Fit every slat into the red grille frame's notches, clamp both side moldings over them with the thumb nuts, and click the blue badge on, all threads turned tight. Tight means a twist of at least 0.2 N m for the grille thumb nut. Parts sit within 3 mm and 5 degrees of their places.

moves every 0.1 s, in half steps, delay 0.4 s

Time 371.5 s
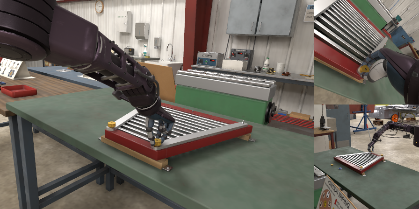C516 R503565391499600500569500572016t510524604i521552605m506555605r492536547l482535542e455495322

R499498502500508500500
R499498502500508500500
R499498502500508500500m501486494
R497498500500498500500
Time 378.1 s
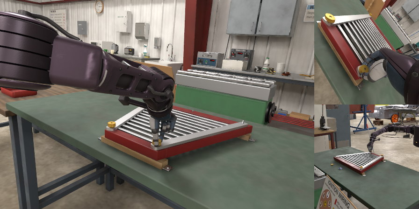C516 R504565391500600500530500595016t509524604i520553605m505553605r492534548l482534543e455505322

R498498499500516500500t514527489r500501499
R498498499500510500500
R500498500498508499500
R498498499498508499500t517528489r500501500
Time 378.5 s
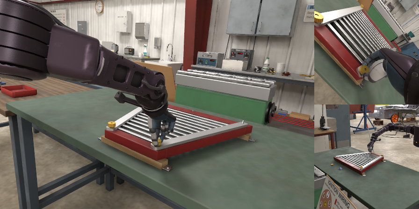C516 R504565391500600500546500589016t506524604i520552605m505554605r491535547l482535543e455502321

R497498500500498500500
hold
Rt518528488
hold
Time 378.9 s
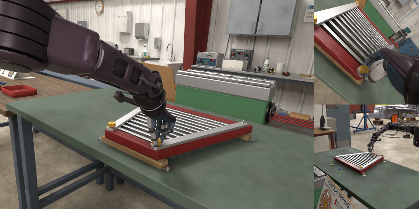C516 R504565391500600500552500585016t506525604i520552605m505554605r492535547l482535542e455499321

hold
Rt513519494i498490497m499490496
Rt503505499i499498499m500498499
Rt500498500i500502500m500501500
Rt500496500i500504500m500503500
Rt502493500i500507500m500506500r500500501l500500501
Rt505489501i500511500m500511500r500499504l500499502
Rt505493501m500508500r500499503l501498503
